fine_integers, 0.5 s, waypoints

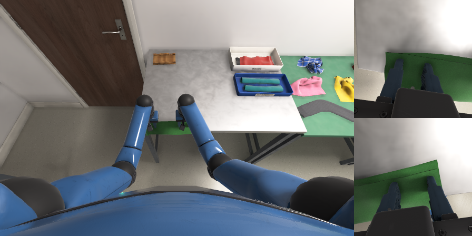R 522 -41 16, 1 0 -100, 1 -100 0, 44. L 515 147 16, 0 0 -100, 1 -100 0, 32. Base. Head 0 60. Camera 96 0 830, 50 0 -87, 0 -100 0
52162,-4139,1605,-31414,-135,-127,4406,51519,14656,1597,31394,193,-4,3153,0,0,0,-9,10503

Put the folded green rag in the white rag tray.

50962,-4137,1405,-31401,-114,-44,4406,50719,14656,1397,31365,65,-87,3152,9,-2,0,-13,10502
